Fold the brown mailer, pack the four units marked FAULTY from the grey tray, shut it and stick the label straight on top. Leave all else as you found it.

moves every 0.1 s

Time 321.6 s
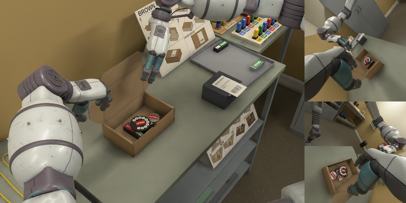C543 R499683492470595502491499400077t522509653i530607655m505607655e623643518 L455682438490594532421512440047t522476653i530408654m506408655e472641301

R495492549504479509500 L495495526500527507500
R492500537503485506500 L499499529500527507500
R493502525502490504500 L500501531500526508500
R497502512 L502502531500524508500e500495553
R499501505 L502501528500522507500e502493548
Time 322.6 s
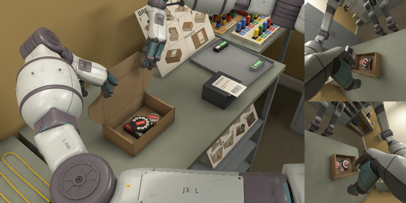C543 R496682506462592498510502401077t522509653i530607655m505607655e617642516 L455682458496592538400498495047t522476653i530408654m506408655e471640338

hold
hold
R501509500501500501500t500504500i500497500m500496500 L501509499500500501500
R501517499502500502500t500507500i500493500m500493500 L501518498501500502500
R502525498502501502500t500510500i500490500m500490500 L502525497502500503500
R502524498502501503500t500511500i500490500m500490500e510510502 L502524498503500502500
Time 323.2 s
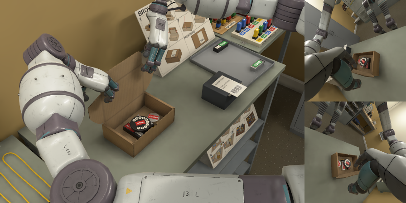C543 R496688506460592500510505401064t522515653i530600655m505600655e619645516 L456688457494592539400496494047t522476653i530408654m506408655e471643336

R503526497501501502500t500509500i500495500m500495500e511511501 L502523498503498502500
R503523497500504503500t500502500i500495500m500495500e512511502 L503522497502496500500
R501514496496511502500t499502500i500496500 L503513498502489496500
R501504496492518501500t500501500i500498500m500499500 L504504500502482492500e500507479
R500497496490521501500t500507499i500495499m500497499 L505497500503478490500e499505474
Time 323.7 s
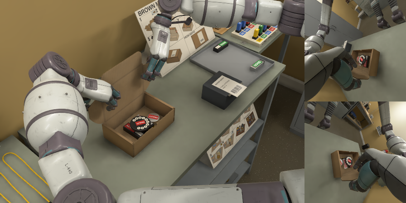C543 R497696504458590503496501400048t521523653i530592655m505592655e626650517 L457696457491591541402499480047t522476653i530408654m506408655e471648329

R502497495489523501500t500502500i500499500m500499500 L506496499503477489500e500505472
R503497493489523501500 L507497497503477489500
R503496493489524502500t500499500i500502500m500501500 L507497497503477489500
R504498493488524502500 L507497497503477489500
R503497492488524502500e529502504 L509497499503476489500t501499501m499501499
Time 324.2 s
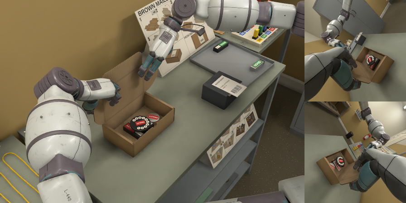C543 R498695501458591503457483411047t520524653i530591654m506592655e640654519 L460694455491591541419517444048t520476653i530408654m506408655e472651315

R502497491488523501500t502500500e527498504 L510497500503476489500m499502499e502498472
R501497489489523501500m500499500e524495503 L510497501503476489500t502498500e502495474
R499498487489524501500t503501500e521495503 L511498502504477489500t503497500e502494477
R497498486490524502500t504502500e516491503 L513497505504477490500t504497500e501492482
R493499482490522502500 L517499509503478491500
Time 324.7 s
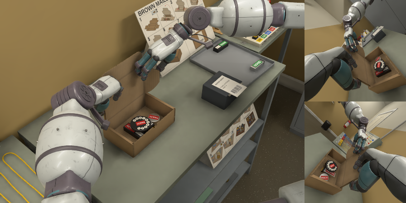C543 R498694496458591503427468440047t520523653i530591654m506590654e650651521 L465693457491591541452532419046t520476653i530408654m506411654e472649304

R489498479491519501500t504503500 L520498514502481492500t504497500m500498500
R486499480t504503500m499502500 L519499516t504497500
R486500484 L514500515501497498500m500498501
R491501491t503504500 L507501510
R497500497m500502501 L502499503
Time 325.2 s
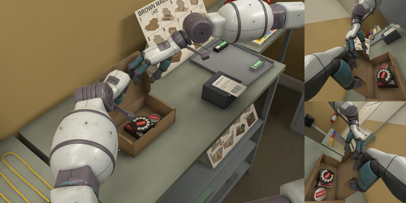C543 R493693488458591502418463455047t523524653i530591654m505591654e647649521 L473693463491591542469537413047t523475654i530408654m506408655e472646306

R505492503500501501500 L497491495
R512483508499501500500t501503500 L493483488500499499500
R520475518496501498500t500503500m500499500e521486503 L485475478499498495500t500498499e502488481
R526474526491502496500t499502500e524487503 L478474470497498490500t499498499
R531483533483506492500e527494501 L472483465494495482500
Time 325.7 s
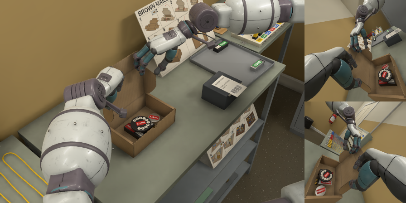C543 R499685494459591499417462459044t524527653i530591654m506592655e654645522 L468684455496591540472538412045t523473653i530408654m506408655e472642299

R533498534475510489500t498499500e526501500 L470499463492490475500t498501500
R530504535471512487500t498498500 L469505465491487470500t498502500
R526509534471513487500 L470509469491487469500
R514510528471513487500t499498500 L474510482491487470500
R501513522471513487500 L478514496491487470500e498505512
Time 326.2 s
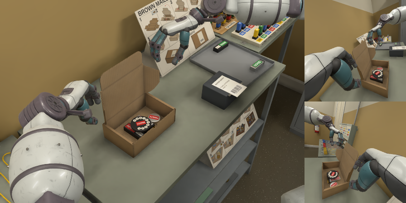C543 R514686509474589463405470493045t521525653i530591654m506591655e664647522 L455685439534589531507530405046t521475653i530408654m506408655e474644292

R488517517472513487500 L481517510491487470500e495506524
R481518516473513487500e474508499 L482519517491487471500e495508528
R478520510475512488500e472509498 L488519520491488474500e496510529
R478516504479510490500e474508497 L494517520493490478500e498509526
R483512495488506494500 L502512517496493487500
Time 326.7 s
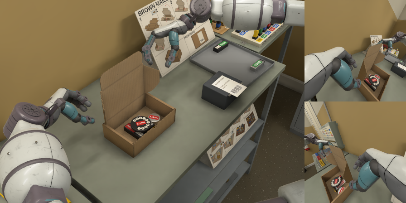C543 R506694513481569430403495522046t521525653i530591654m506591655e652652521 L449693446566569529536505407046t521475653i530408654m506408655e472648305

R487507491 L507508513
R493502492500501500500 L507502508
hold
hold
hold
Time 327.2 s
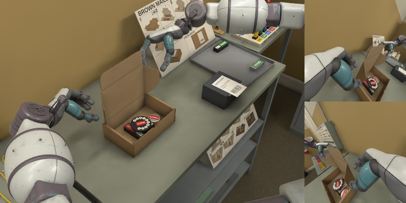C543 R502695510480566428403498524046t521525653i530591654m506591655e649653520 L452694450568567530539502408046t521475653i530408654m506408655e472649308

L500501500
R496500497499501500500 L503501504500500499500
R490501489498502499500 L508503513499501498500
R485501480 L516503520
R484501473502500501500e491495501 L525502521500501501500
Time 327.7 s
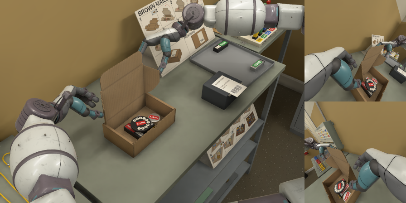C543 R498695506480565427403499526047t521524653i530591654m506591655e647654520 L456696455570566529538501407046t521475653i530408654m506408655e472650312

R488501470506498505500e497497501 L528501516504502506500e499499500
R494502470511496509500 L529501509508504512500
R501503475515495512500t500504500 L525503502511506516500m500501499
R507505480517494514500t501504500 L521505496512506518500t501494500i500502500m500502499
R510509484517493515500 L518508492513507518500t501493500i500503500
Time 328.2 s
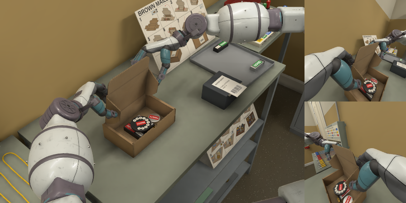C543 R497697494472576441404477516047t521524654i530592654m506591655e649655520 L467697458555576535528523407046t521475653i529408654m506409654e473652307

R512511486516492516500t501503499 L516511491513508518500i500504500m500502500
R511513487516492516500i500499500 L515513491514508518500e509520481
R511514489516492516500i500498501 L514515491514509517500t500499500i500502500e510523483
R509515489515491516500t500502500 L513516491514510516500t500501500
R509518490513489515500 L512519492513511515500i501500500m500499500
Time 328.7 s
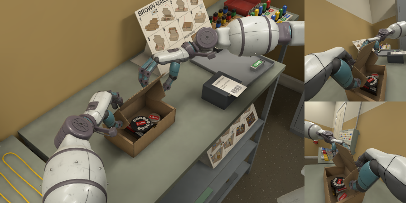C543 R502704488458580458414450492046t522524653i530591655m506591655e659666517 L473703454537580547503549413043t521474653i529409654m506411654e477662298

R511518494510490512500e511530488 L508519490511510513500t500501500
R517518501507494507500e516520491 L502519483507507508500
R521519503503497503500e519514493 L500521479
R521525499i500499499e518515492 L503526478i500501500
R516526496t500499500e514514492 L506528483500501500500t500501500i500503500m500499501
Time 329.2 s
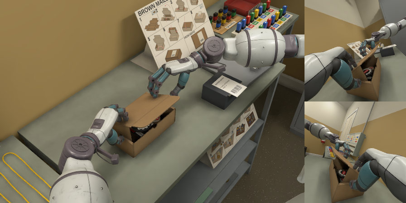C543 R511714488454580462420444481045t522526653i530591655m506591655e667677513 L475713446533580551491556418046t521475653i530406655m506409654e483672291

R510524496e509512493 L505526489
R505512499e505505497 L500513495i500503500m500501500
R503493504500500500500i500501500e504495502 L492495501
R503471510501501499500e504480509 L481480511497502502500i500499500m500504499
R502454515501502498500e503466515 L471474524494506506500i500499500
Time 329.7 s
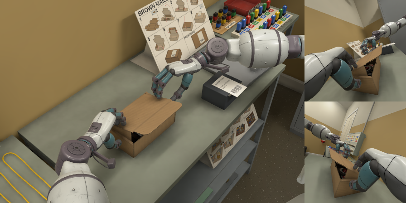C543 R513711489454580462419444481046t521525653i530591654m506591655e670677512 L472713446532581549488555417046t521475653i530409655m506409655e483673291

R496449514502504494500e497457518 L469478535492510509500m500501500
R488455510504508490500e488457517 L471490540490512511500m500499500
R481461504506510487500e479463514 L475499540490512512500
R477463500507512485500e471464512 L478504538489513514500
R474461497507513484500 L482508536489513515500
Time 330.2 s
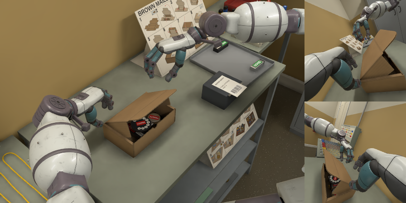C543 R506691493466591475408462490046t521525653i530591654m505591655e663657520 L458711464523593529461536415046t521476653i530409655m506409655e475665322

R470462491508515483500 L489516532488514515500
R464468479509515482500 L499532521488513514500e502489551
R459474465509515483500 L507538511490511513500
R458482453508513485500 L508532500494507508500
R461489449507512487500e424479486 L506519496
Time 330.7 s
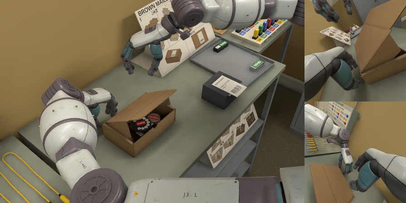C543 R489678479488599493401489510046t521525653i530591654m505591655e632642520 L458725471509599511441514421046t521476653i530409655m506408655e476661344

R466493452506509489500e431481482 L503508496
R472495460505507491500e443484482
R480497472503505494500e459489485
R488500483502503496500
R495500493
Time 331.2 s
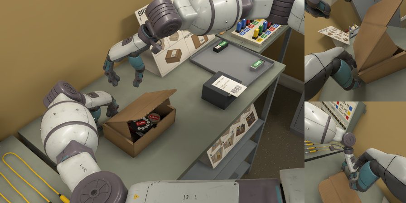C543 R478676464500600500402500520046t521525653i530591654m505591655e607635512 L458727470509599511441514421046t521476653i530409655m506408655e476662344

hold
hold
hold
Rt500504500i500496500m500506500
Rt500507500i501494501m501511501
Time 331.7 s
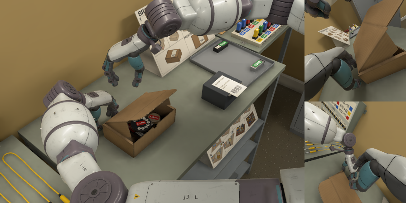C543 R478676464500600500402500519044t522527653i530589655m505595655e606635512 L458726470509599511441514420046t521476653i530409655m506408655e476662344

Ri501487497m501513502
Ri501487497m501513501
Ri500488497m500513501
Ri499488496m500513500
Ri499488496m500513500
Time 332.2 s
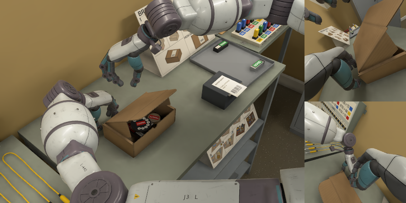C543 R478676464500600500402500519040t522532653i530569650m506617657e606635512 L458726470509599511441514420046t521476653i530409655m506408655e476662344

Ri499489496m500514499
Ri499490496m500514498
Ri499491496m500514498
Ri500492496m500514497
Ri500495498m500513496
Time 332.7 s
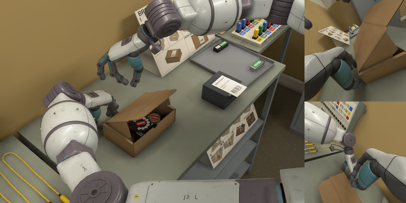C543 R478676464500600500402500519044t522532653i529554643m506640654e606635512 L458726470509599511441514420046t521476653i530409655m506408655e476662344

Rm500513496
R503504495500501500500m500513495 L501499499500500501500
R508511487m500510496 L502499497
R514519477m500508497 L503498497
R519525471
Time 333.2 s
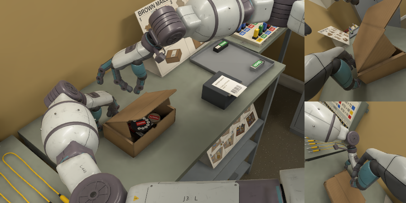C543 R482681458500600500402500520052t522532653i529552643m506657648e607637512 L459726469508599511441514420046t521476653i530409655m506408655e476661342

R521530468500500500500m500504499e504515500
R522534471500501501500m500504499e505517500
R521537475500500502500e507520500
R520541480501500502500
R517542484501500505500m500501500
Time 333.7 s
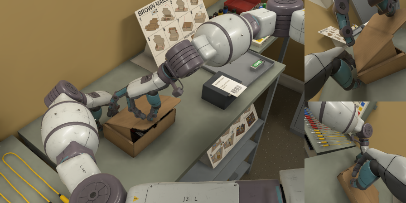C543 R492699445497600501402497521054t521533653i529552643m506662646e610647512 L459726469508599511441514420046t521476653i530409655m506408655e475662342

R515544488502500508500
R513543491502500512500e523536499 L500501499
R510537493503500516500
R508531496504500519500
R507526498505500522500
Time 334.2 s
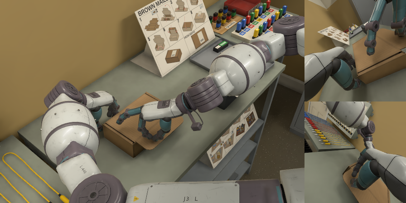C543 R497716442472596506406472520053t521533653i529552643m506662646e621665512 L459726469508599511441514420046t521476653i530409655m506408655e476661342

R505522501505500522500
R502522502504500520500e531539490
R500523503503500515500e524532490
R501522502502500510500t502496501e518525491
R502519502502500506500t502496501e514519493
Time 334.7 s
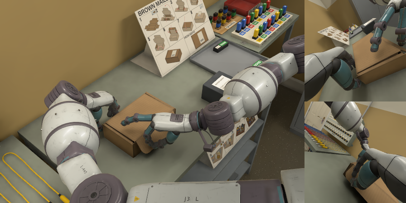C543 R498724442449585510417448517051t522535652i529552643m506662646e635682508 L459726469508599511441514420046t521476653i530409655m506408655e476661342

R501513503501500505500e510513495
R499502505501501504500e506505498 L499500501
R496487506t498498501e501496503
R494474507t496498501e496488506
R493469508501500501500t494501500e495484508
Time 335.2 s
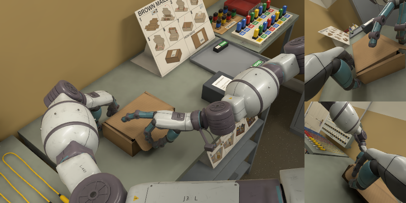C543 R497720443445583511419444518059t524528654i529552643m506662646e637683508 L459726469508599511441514420047t521476653i529408655m506408655e476661342

R490470511501500504500t492504499e497486507
R486473515502500507500t490506498
R484482517502500508500t491506498
R484491517503500508500
R488498514502500506500t497503499
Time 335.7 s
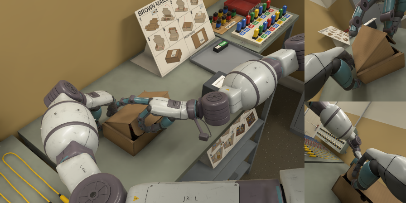C543 R491710449437577513425436516055t517531653i529552643m506662646e636680509 L459726469508599511441513420047t521476653i529408655m506408655e475661342

R493500509t500502500 Li501501500
Rt503501500
Rt506500500
Rt507500500
Rt506500500 Li501501499
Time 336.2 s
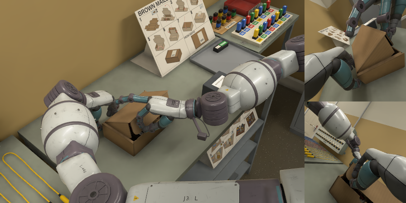C543 R490710450436576513426434516056t524531653i529551643m506662646e637681509 L459726469508599511441513420047t521476653i529409655m506408655e475661342

Ri500501500
Rt499501500i501503501
R498501502t496502500i501504502
R500500501t496492500i502528511m500469508
R506495495500499498500i500541512m500463508 Li501500501
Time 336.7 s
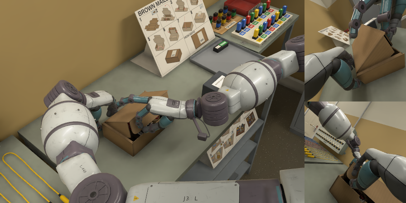C543 R491710449436576513426434516056t522527653i531564648m506643653e637681509 L459726469508599511441513420046t521476653i530409654m506408655e475661342

R513487490500498496500m500468505e501486507
R516474486499498494500m500483501e495474511
R515463486498499491500t500502499i500501501m500500501e489466513 Li501501500
R504457495498500490500t501511498i500490499m500500501e483460513
R492462505499500491500t501520496i500490498m500499500e480461511 Li501500500
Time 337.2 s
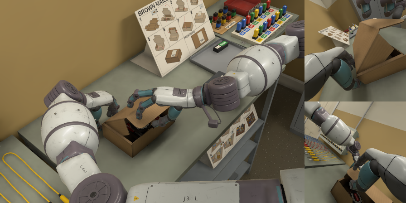C543 R496696444445583510419444515053t522530652i530582654m506625655e634670513 L459726469508599511441514420046t521476653i531410655m506408655e476661342

R485485512499500494500t501521495i500492497m500494500e485476505
R486509513t499489502i500512502m500500499
R490522511501500503500m500499499
R493521509502500508500i500511502m500496499 Li499500500
R493516509502500511500m500492500
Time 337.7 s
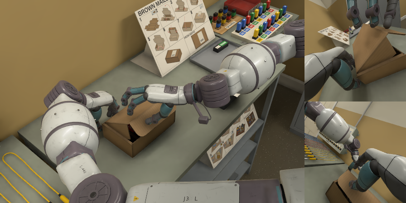C543 R491700449443582510420442515061t523524653i530592655m506619654e633669513 L459726469508599511441514420046t521476653i530409655m506408655e476661342

R490510512502500510500m500490500e509519494 Li499499500
R488509512501500503500m500490500
R487510511499500495500m500489500
R488513508498500490500m500489500
R491515505498500488500t498499500m500489500
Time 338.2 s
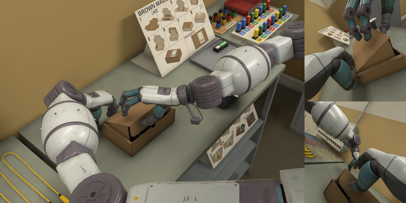C543 R486705453446584509418445516057t524520654i530593655m506602654e631670513 L459726469508599511441513420047t521476653i529408655m506408655e476661342

R494515503499500489500t498499500m500490500 Li501500500
R497515502499500491500t498506499i500496499m500501500e487488501 Lt501500500
R499515500499500491500t497508499i500495499
R501512499499500491500t497509499
R507507496499500491500t497508499i500497500 Li502500500
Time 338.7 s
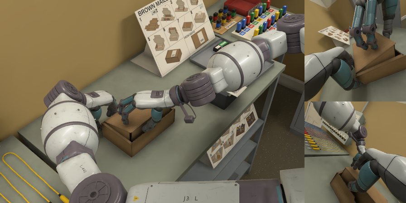C543 R486712452461592507410461517053t524521653i530588654m506601654e625664513 L459726469508599511441513420046t521475653i529408655m506408655e475661342

R514504493499500493500t498508499
R515507492t498509499i500496500m500497500
R514514492500500498500t498503500i500497500m500498500e505505499
R510519493t499495501i500505500m500493500e503508498 Li500501500
R505517495t499493501i500508500
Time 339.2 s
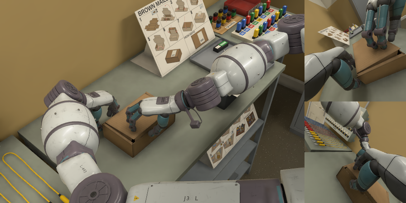C543 R493717449466594507408465517047t522526653i530590654m506596654e626665513 L459726469508599511441514420046t522475653i531409655m506408655e476661342

R503519496i500507500
R501514498i500504500
R501509499i500500501 Li499500500
R501507499i500498500
Rm500497501
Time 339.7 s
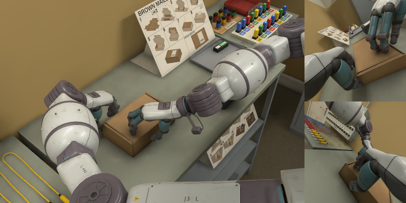C543 R493721448465593507408464517052t521523653i530594654m506596654e627668512 L459726469508599511441513420046t522475653i530409655m506408655e476661342

hold
Rm500496501
R502500499t500495500i500504500m500501501 L498496501t500496500i500503500m500504500
R505488498t500494500i500506500m501503501e501488505 L496488501t500493500i500507500m500507500
R512473498m501503500e506480509 L493476501t500490500i500510500m500510500
R521459501e514473512 L491465500t500490500i500505500m500505500
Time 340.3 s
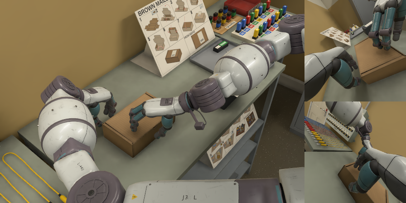C543 R496714448466594507408465517061t521517653i530599654m506599655e628665514 L457720469508599511441514420029t522467653i530418655m506417655e475659342

R526461502e518476512 L492460496t500496500i500505500m500505500
R522470503 L493463492t500497500i500504500m500504500
R513485502 L494473490t500497499i500504499m500503499
R504493501 L494481491t499500500i500501500m500501500
L497490494t500499500i500501500m500501500
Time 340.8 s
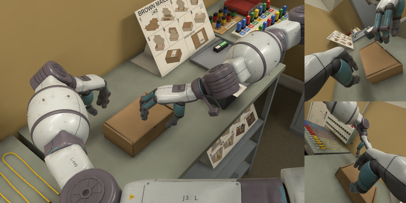C543 R504703449466594507408465517062t521517653i530599654m506599655e634658517 L454705465508599511441513420021t522463653i530422654m506421654e473652339

L499496498t500495499i500503500m500502500
Lt500499500i500501500m500501500e500496499
Li500499500
Lm500499500
R500500500 L500500499
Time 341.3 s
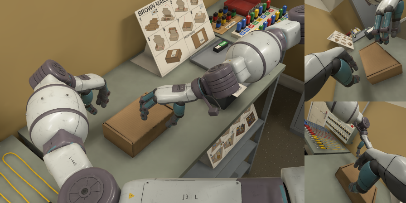C543 R504703449466594507408465517062t521517653i530599654m506599655e634657517 L454705465508599511441513420019t521461653i530422654m506422654e472651338

R499493500e506517494 L499493500t500501500e505511502
R499483500e511530485 L499481501501500501500e512517505
R499474500500500501500e514531478 L500471502e517514509
R499466501501500502500e513522475 L500464501501500501500e519504512
R500468500e511514475 L501467500e519497513
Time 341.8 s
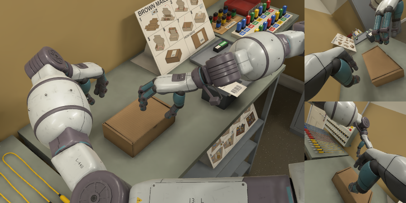C543 R503691449465593507408464517062t521517653i530599654m506599655e638667510 L453691466507599513441514421020t521462653i530422654m506422654e478655341

R500472500e509507476 L501472500500500501500e519492512
R500477500e509501478 L500477500e519487512
R500479500e509499477 L500480500e520486513
R501482500e510502474 L501484500e523486516
R501489499500500500500e511505470 L502491500499500499500e526487518
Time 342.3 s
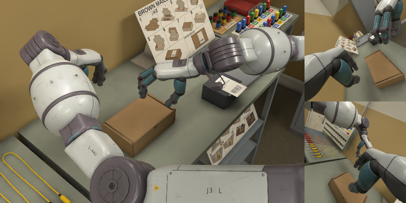C543 R503679449465593507408464517062t521517653i530599654m506599655e643668499 L453680466506599513441514421020t521462653i530422654m506422654e488650347

R501500498499500499500e511513469 L503503499498500499500e525493518
R501508499e507517477 L502512499498500499500e517502513
R501509499499500499500e502514489 Le507507506
hold
L498493501
